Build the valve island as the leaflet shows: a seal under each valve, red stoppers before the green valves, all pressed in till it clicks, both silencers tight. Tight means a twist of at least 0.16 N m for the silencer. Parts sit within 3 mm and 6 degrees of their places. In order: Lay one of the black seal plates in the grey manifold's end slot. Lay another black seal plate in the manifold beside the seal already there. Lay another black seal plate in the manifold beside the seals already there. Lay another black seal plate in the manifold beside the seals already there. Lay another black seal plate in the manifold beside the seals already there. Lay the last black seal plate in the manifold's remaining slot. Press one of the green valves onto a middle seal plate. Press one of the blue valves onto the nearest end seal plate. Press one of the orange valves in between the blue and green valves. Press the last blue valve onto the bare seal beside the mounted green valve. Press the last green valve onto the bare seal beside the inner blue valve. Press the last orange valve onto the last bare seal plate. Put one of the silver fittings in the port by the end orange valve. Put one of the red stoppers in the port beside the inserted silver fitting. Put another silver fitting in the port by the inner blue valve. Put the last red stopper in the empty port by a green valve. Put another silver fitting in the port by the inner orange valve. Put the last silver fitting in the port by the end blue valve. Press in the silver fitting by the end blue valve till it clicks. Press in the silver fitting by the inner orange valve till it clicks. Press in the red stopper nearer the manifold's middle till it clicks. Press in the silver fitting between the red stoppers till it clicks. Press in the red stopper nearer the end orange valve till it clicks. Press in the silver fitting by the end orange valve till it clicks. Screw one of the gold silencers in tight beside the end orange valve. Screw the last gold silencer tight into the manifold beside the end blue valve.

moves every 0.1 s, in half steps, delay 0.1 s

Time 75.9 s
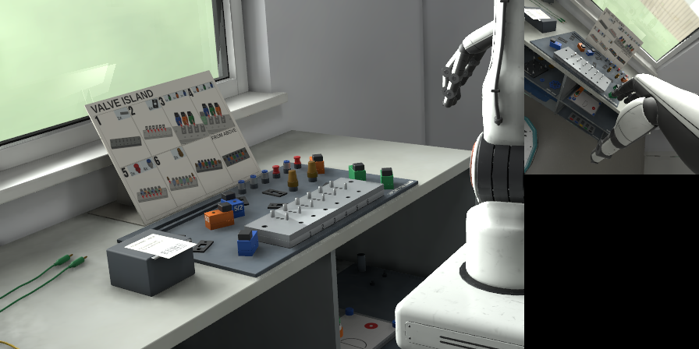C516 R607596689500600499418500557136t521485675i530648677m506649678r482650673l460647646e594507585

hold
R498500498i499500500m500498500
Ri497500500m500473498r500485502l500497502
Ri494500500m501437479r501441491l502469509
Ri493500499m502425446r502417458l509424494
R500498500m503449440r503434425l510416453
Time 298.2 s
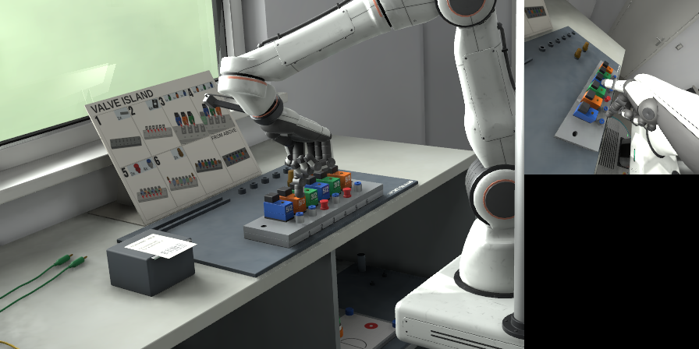C516 R507631672503600499569498572000t578620630i523579680m508562612r485556597l467554589e583534631

R506510501t457447487i499491497m500499497
R506522501t481440477m500500498
R506530499502500502500t485460494i498496499
R506528499503498504500t492486499
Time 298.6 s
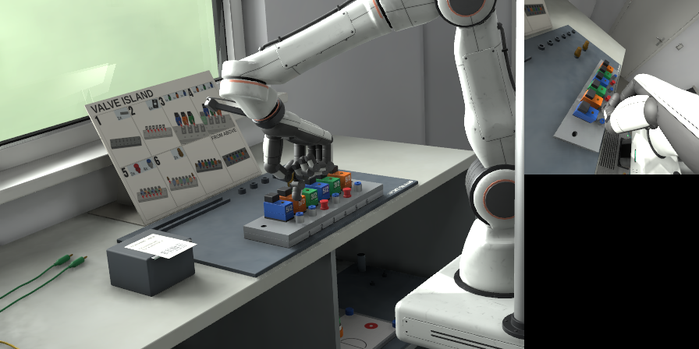C516 R508633672503600499569498572000t544579618i525566676m508561607r486557594l469555585e583534631

R504520499503498504500t496495499i497499499
R502512500t499497498i498499499
R504514499t497497498i498501500
R504518499t496498499i499497499
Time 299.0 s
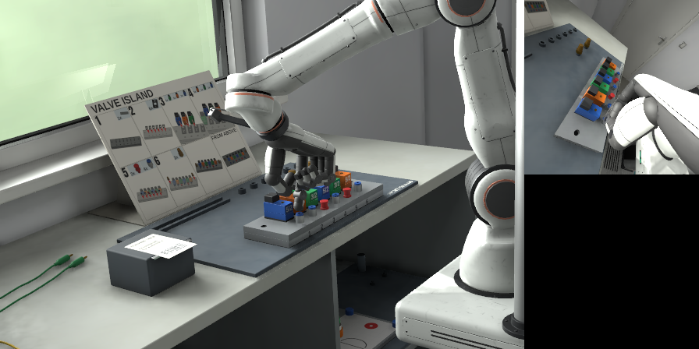C516 R508638672502600501568498573000t536564615i524568677m508562606r486557594l469555585e583534630

R503524495i499499500
R505532493t498500500
R503534493i499500500
Ri499504501
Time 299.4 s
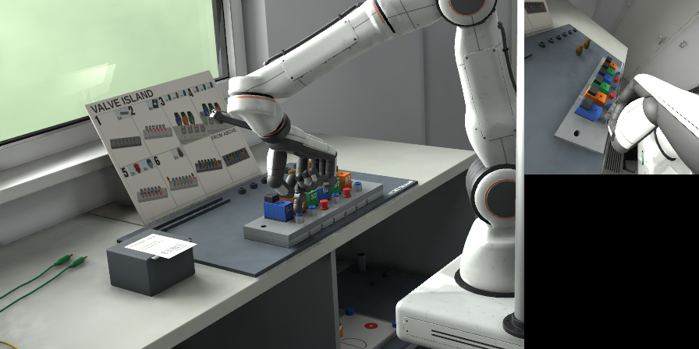C516 R509639672500600503568498573000t532562614i525565676m508562606r486557594l469555585e583534630

hold
R501532494t499500500i499504501
R499518496i499501501
R500502500i500502501
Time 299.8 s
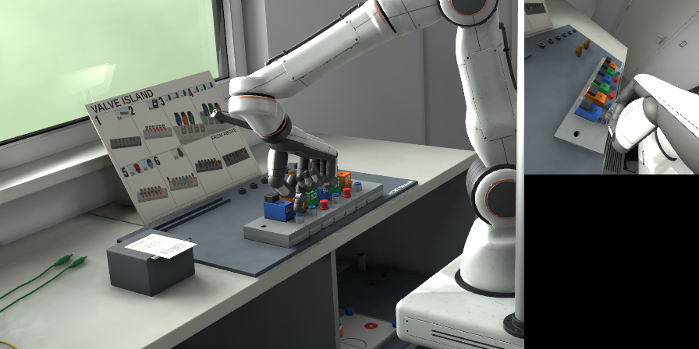C516 R509639673500600503569498573000t531562614i525566676m508562606r486557594l469555585e583534630

R513490516i500502501
R526482532i500501500
R534486541i500501500
R533498539
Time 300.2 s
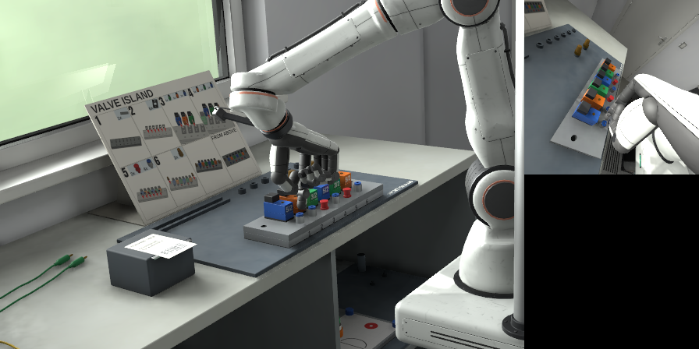C516 R511637675501600501568498573000t530562614i525567677m508562606r486557594l469555585e586534630

R521508525i500498500
R507510507
R502516500i500499500
R502518498i500502501
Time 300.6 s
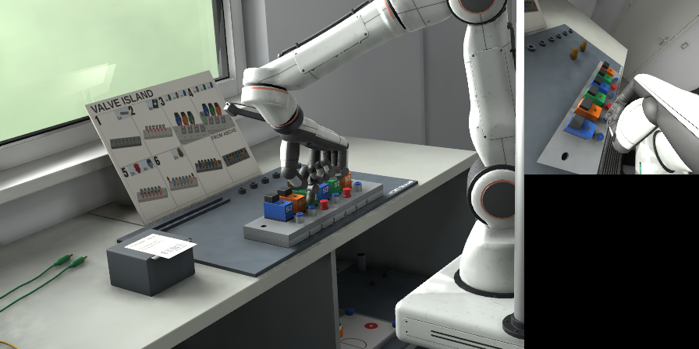C516 R515638681501600500568499573000t530562614i525567676m508562606r486557594l469555585e588534631

R503524495
R505532495i499504501
R503532495
R503534495i499504501
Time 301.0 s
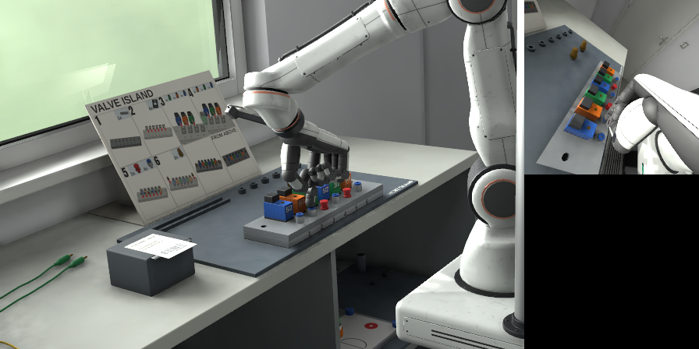C516 R516639681500600502568498573000t530562614i525564675m508562606r486557594l469555585e588533631

Ri499505502
R501530496i498510503
R499516496
R502500502i499507502
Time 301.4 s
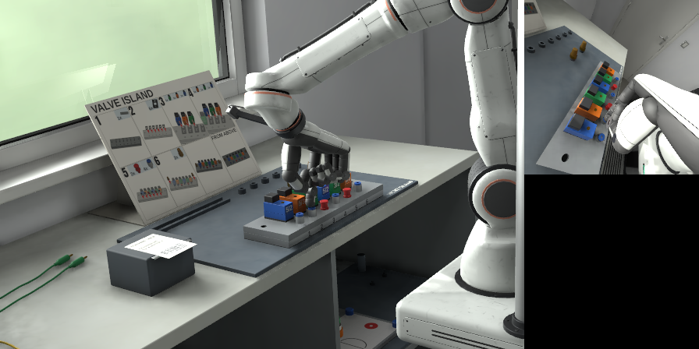C516 R516639681500600503569498573000t530561614i525563675m508562606r486557594l469555585e588534631

R513488518i499507502
R526480534i499508502
R534484541i499504501
R531496537i499503501
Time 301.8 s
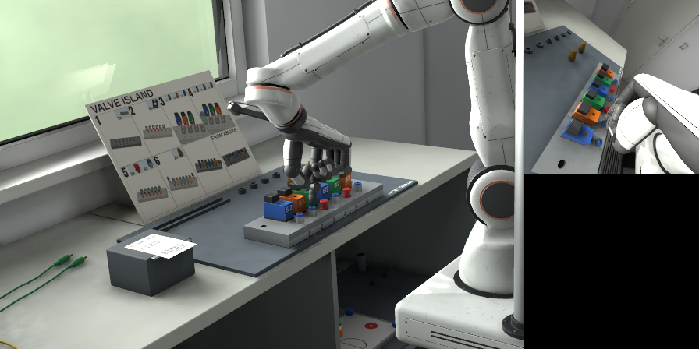C516 R518637684501600501568498573000t530562614i525566676m508562606r486557594l469555585e590534630

R520502523
Ri500502501
hold
hold
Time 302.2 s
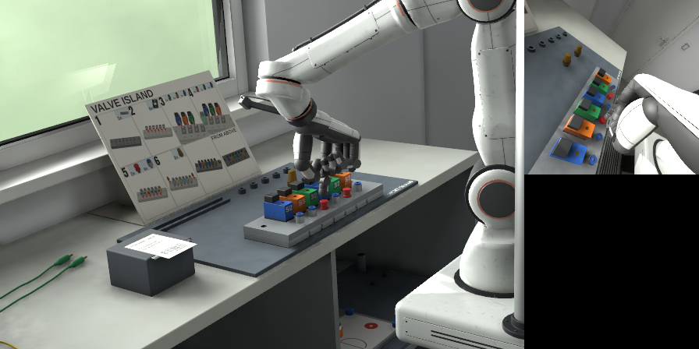C516 R522637689501600500568499573000t530562614i524568677m508562606r486557594l469555585e593533630

R498506502
R498512502
R500516500
R502518498
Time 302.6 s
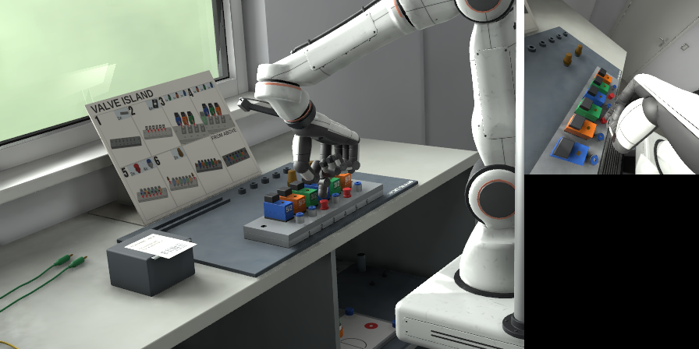C516 R522638689502600501568498573000t530562614i525568677m508562606r486557594l469555585e592533630

R505524495
R505530495
R503532493
R503534493i499503501
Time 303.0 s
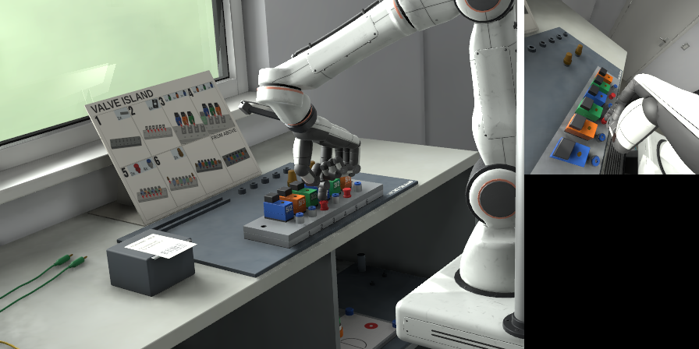C516 R522639690501600503568498573000t530562614i525566676m508562606r486557594l469555585e592533631

hold
R503530493i499504501
R501516494i499505502
R502498500
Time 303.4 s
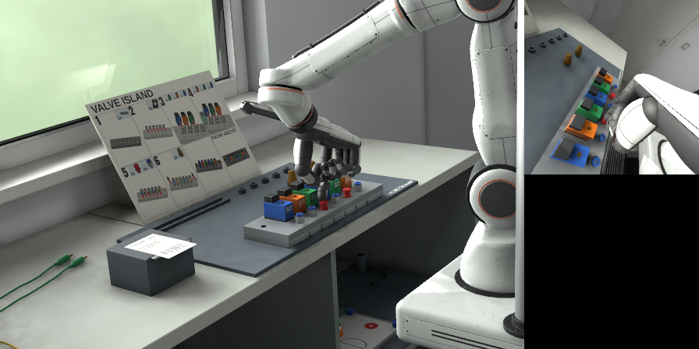C516 R522639690500600503568498573000t530562614i525565676m508562606r486557594l469555585e592533630

R513486516i499505502
R526480532
R533486539i500499500
R533500537i500499500
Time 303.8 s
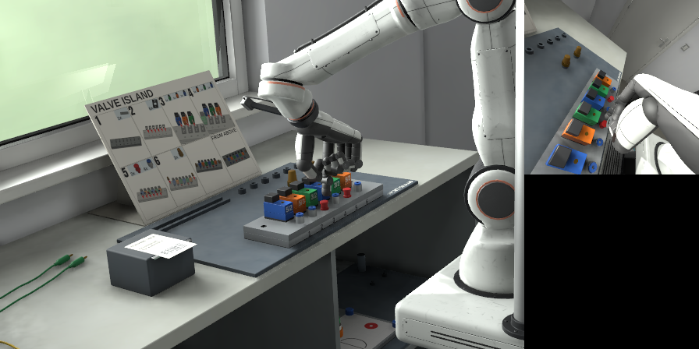C516 R524637693501600501568498573000t530562614i524570677m508562606r486557594l469555585e594533630

R521508525i500499500
R508510509
R502514500
R501520496
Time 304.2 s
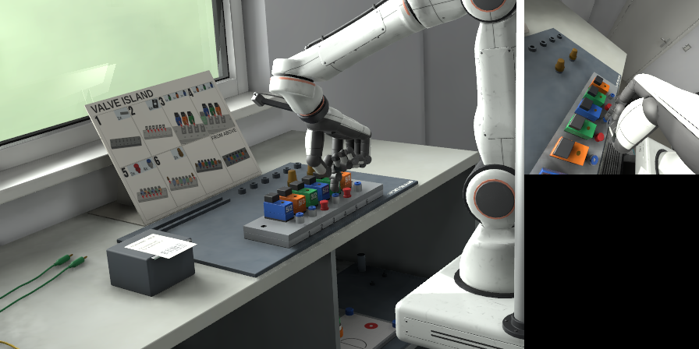C516 R529638698501600500568499573000t530562614i524568677m508562606r486557594l469555585e595533630

R503526495i500499500
R503532493
R501532494i500502501
R501532494
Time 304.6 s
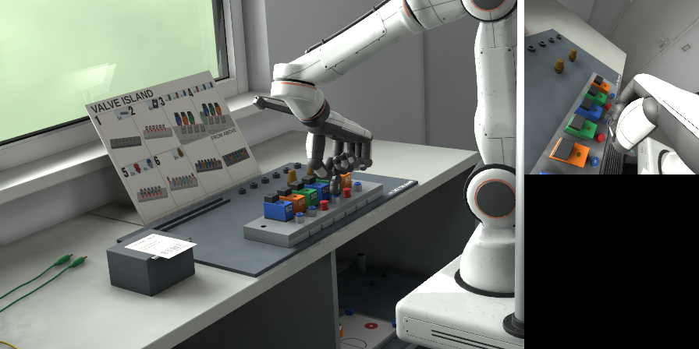C516 R529639698501600502568498573000t530562614i525565676m508562606r486557594l469555585e595533630

R501534494i499504501
R499530494i499505502
R497516494
R500502500i499505502
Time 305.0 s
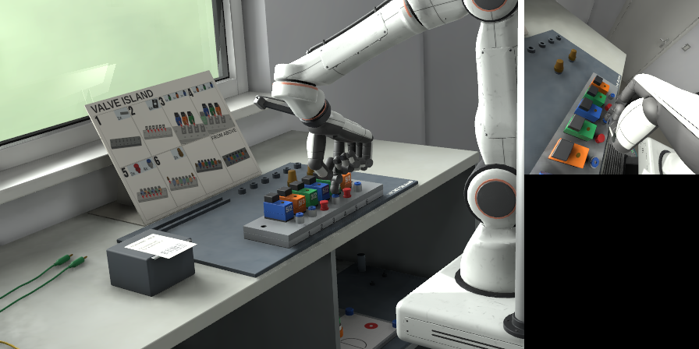C516 R529639698501600503568498573000t530562614i525565676m508562606r486557594l469555585e595533630

R511490516
R524480532
R533484539i500499500
R533496537
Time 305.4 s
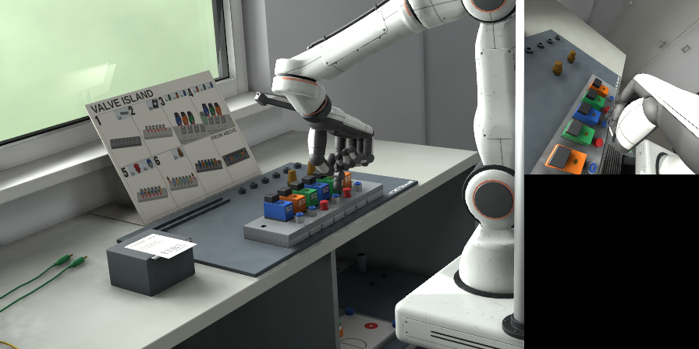C516 R531637701502600501568498573000t530562614i524570677m508562606r486557594l469555585e596533629

R520502523i500499500
Ri500499500
hold
hold
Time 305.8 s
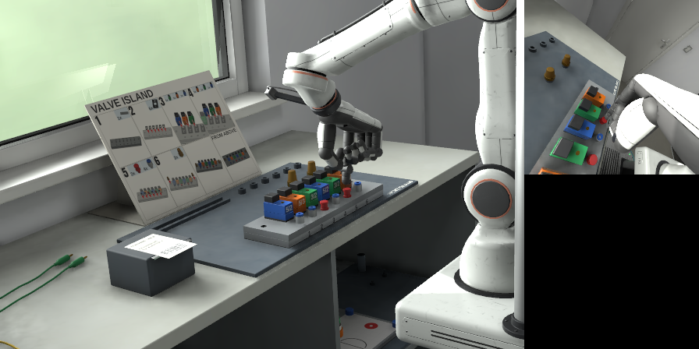C516 R536637706501600500568499573000t530562614i524568677m508562606r486557594l469555585e598533629

R500506500
R500514500500502498500
R502518498
R502520498
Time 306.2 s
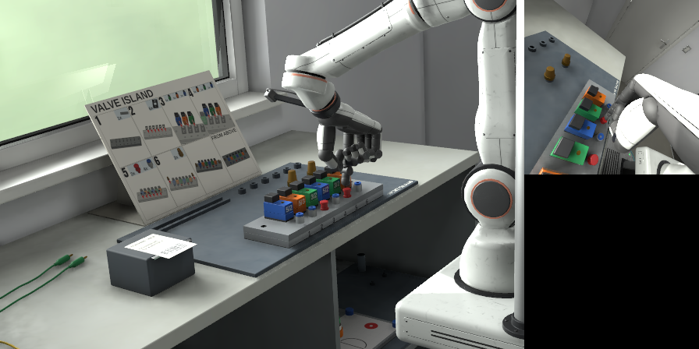C516 R536638706502600500569498573000t530562614i524568677m508562606r486557594l469555585e597533629

R503524495
R505530495
R503534493i500501500
hold
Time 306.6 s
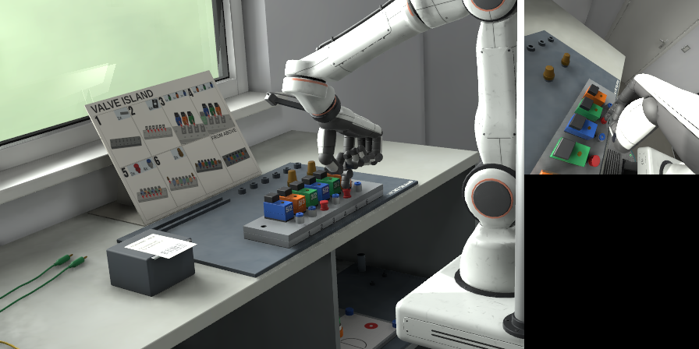C516 R536639706502600502569497572000t530562614i525565676m508562606r486557594l469555585e596533630

R501534492i499504501
R501532494i499504502
R499516496i499506502
R500500500i499505502
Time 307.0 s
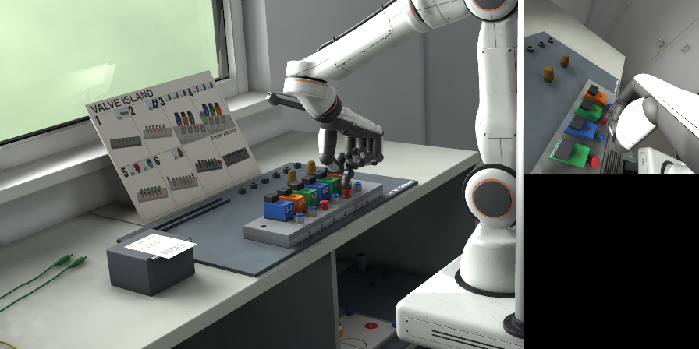C516 R536639707501600503569497572000t530562614i525565676m508562606r486557594l469555585e596533629

R513488516
R526480532
R532486541i500498499
R529500537
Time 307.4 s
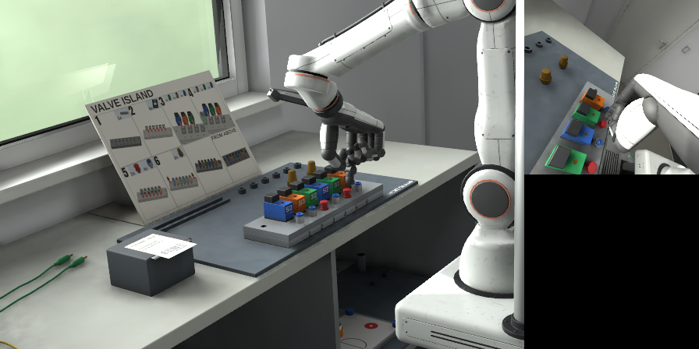C516 R538637710502600500569498572000t530562614i524571678m508562606r486557594l469555585e597533629

R520508523
R507510507i500499500
R502514498i500498500
R502520498i500499500
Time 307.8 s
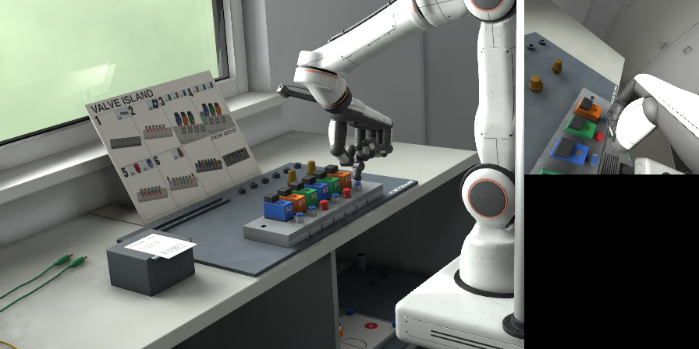C516 R542638715502600500569499572000t530562614i524568677m508562606r486557594l469555585e597533629

R503526495
R503532493i500502501
R503532491
R501534492i499504501
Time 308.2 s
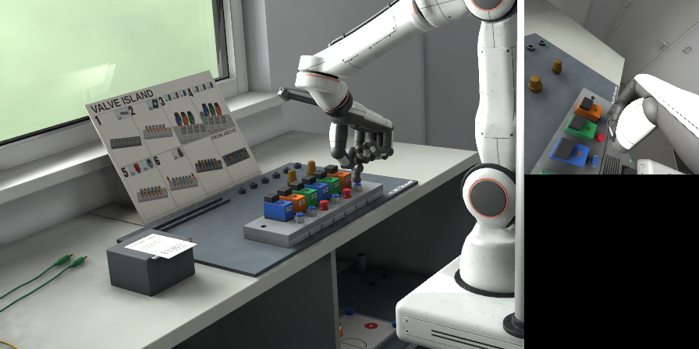C516 R543639715502600502569497572000t530562614i525565676m508562606r486557594l469555585e597533629

Ri499505502
R499532494
R499518494i499506502
R498502498
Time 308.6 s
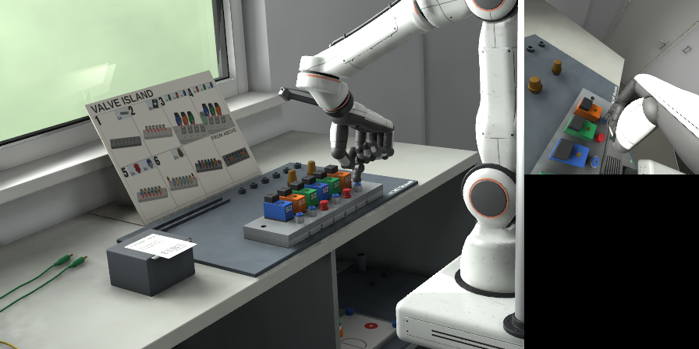C516 R543639715501600503569497572000t530562614i525565676m508562606r486557594l469555585e597533629

R503490506
R510480512i499504501
R513472514i500499500
R513472514i500497499
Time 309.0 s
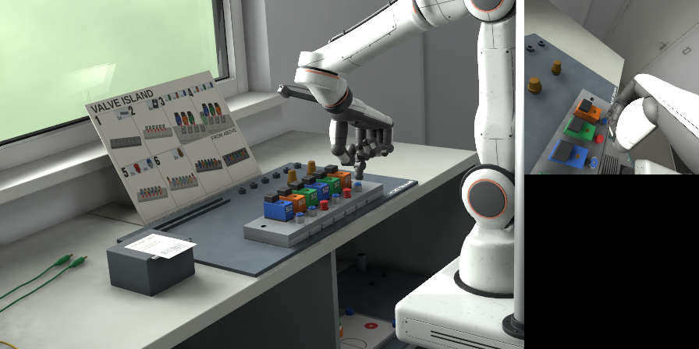C516 R544637716502600500569498572000t530562614i524571678m508562606r486557594l469555585e598533629

R513474514
R513476514
R508484509
hold
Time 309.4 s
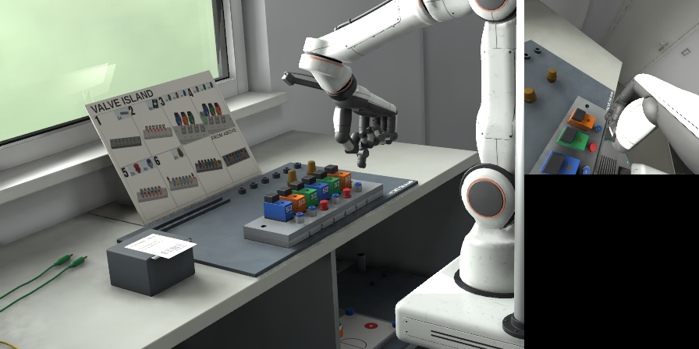C516 R546631719502600500569498572000t530562614i524568677m508562606r486557594l469555585e599533627

hold
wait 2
Rt499501503i500504502m500500501
Rt499500521i499524506m499501516
Rt496477552i502551506m498513544
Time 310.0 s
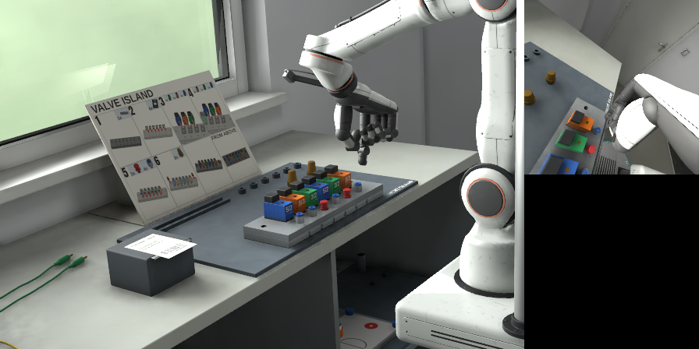C516 R546630719502600500569498572000t530562615i524569677m508562606r486557594l469555585e599533627

Rt493438557i506561501m499553564
Rt493430534i507550495m501582549l501500500
Rt496450506i507529494m502558522
Rt499478497m502532502
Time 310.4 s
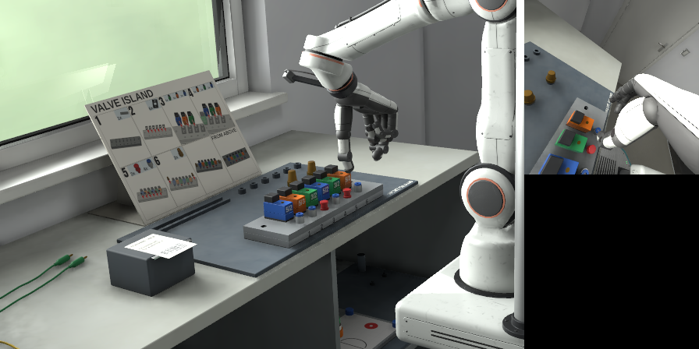C516 R546631719502600500569498572097t523506679i529636681m507615676r486557594l469555585e599533627

Ri503505498m501513499
hold
hold
R489490508500488500500t500505501i500498499m500492500
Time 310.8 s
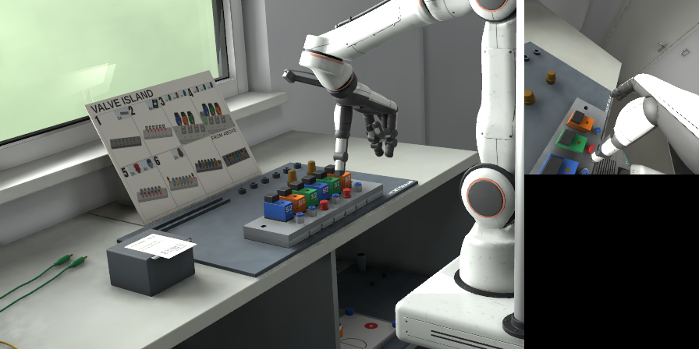C516 R546631719502600500569498572136t522485675i533643679m509649678r486557594l469555585e599533627

R475484519500474500500t500511501i500493499m500487500
R462484527500460502500t500515501i500491499m500487500
R450490536500446502500t499513500i500490499m500488500
R439494546500434502500t499512500i500488500m500487500
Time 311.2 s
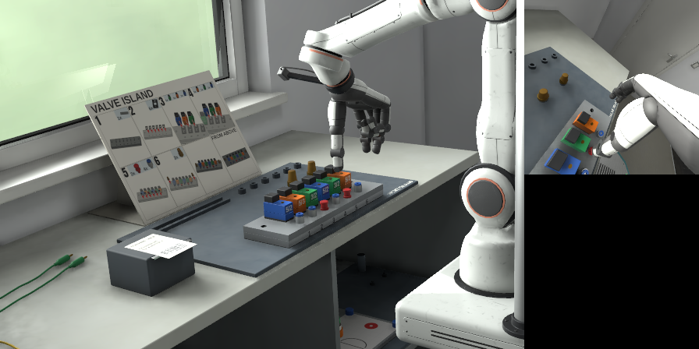C516 R541628723502600500555499584119t522496677i533636678m509637678r486557594l469555585e600533627

R430498551500426502500t500512500i500487500m500488500
R426498554503422504500t500512500i500487500m500488500
R428498552503424504500t500511500i500487500m500488500
R437498546503432506500t500510500i500487500m500488500
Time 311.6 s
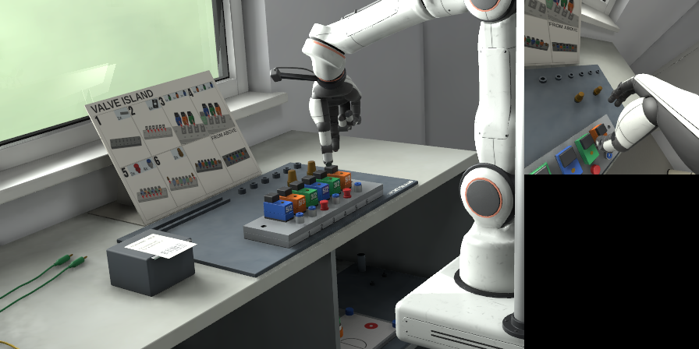C516 R526628733503600499504501600087t521512677i533620678m509621678r486557594l469555585e597533629

R445500543503440506500t500510500i500488500m500488500
R452504537503448506500t500509500i500488500m500488500
R457510534503454506500t500509500i500489500m500489500
R467518528503462506500t500510500i500496500m500490500
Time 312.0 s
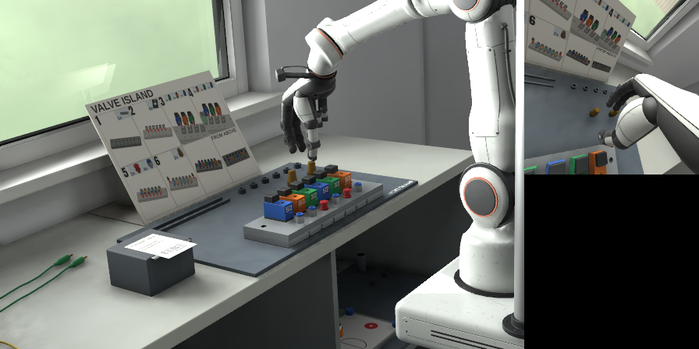C516 R513629742502600500459501591057t521525677i533603678m509604678r486557594l469555585e592534637

R477528520503474506500t500510500i500496500m500495500
R488524510501486504500t500500499i500499500m500499500
Rt500504499i500494500m500497500r500501498l501501498
R502500500t500499500i500501500m500501500r500501500l501500500
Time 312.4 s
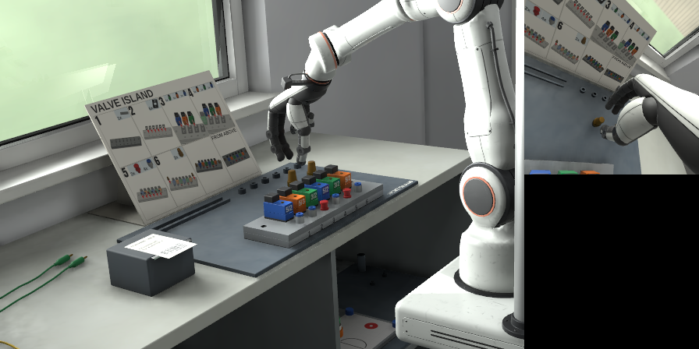C516 R508634747501600500440500580039t521535677i534596678m509596678r486557594l469555585e588535643

Rt500505500i500499500m500498500r500500499l501500499
R502500500500500502500t500501500m500500501r500500501l500500501
Rt500501500m500499500
R500502498t500501500r500500501
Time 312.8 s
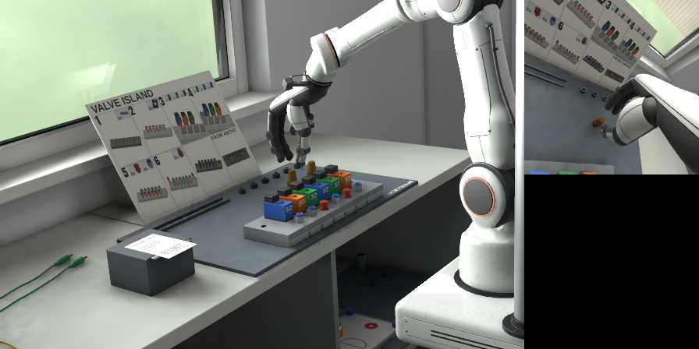C516 R508634747500600501440499580036t521537676i534595678m509594678r486557593l470556584e588535643

R495512497t500504500i500498500m500498499l501500500
R493520495498500498500t501509498i500496499m500496498r500500496l501500496
R495518495t500500501i500501500m500501500r500500501l501500500
R497512496l500500501
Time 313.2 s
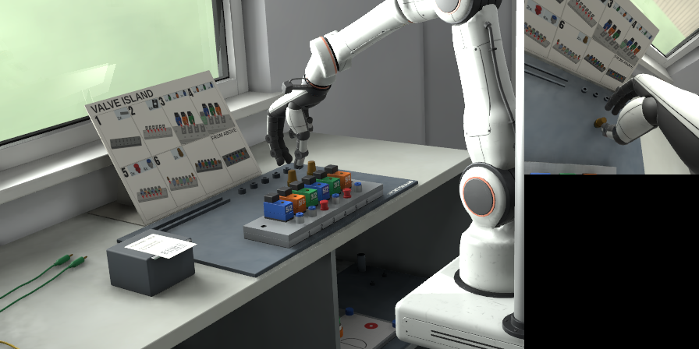C516 R507637747500600500440500580029t522542676i534592678m509592677r486557592l470556583e587535645

R500514498t499496501r500500502
R502520498
R502518498
R502512500
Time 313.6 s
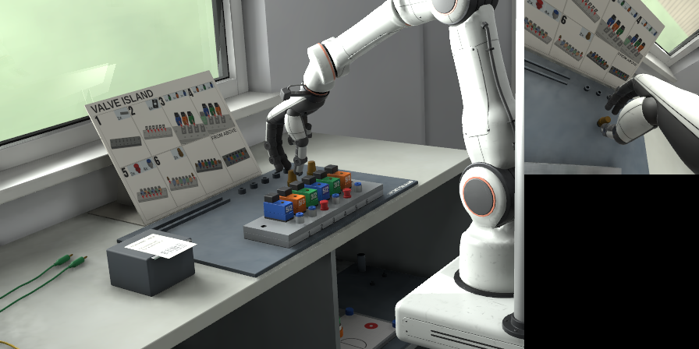C516 R506640746501600500440501580034t521539677i534594678m509594678r486557594l470556584e586536646

R502508500
R502508500
hold
hold
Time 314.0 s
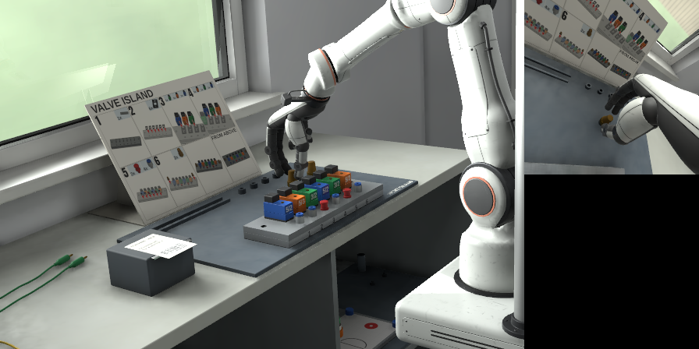C516 R506643746500600500440501580034t521539677i534594678m509594678r486557594l470556584e585536647

Rt500501500
Rt500506500i500496500m500496500
Rt500505500
Rt500505500i500495500m500496500
Rt500504500i500496500m500496500
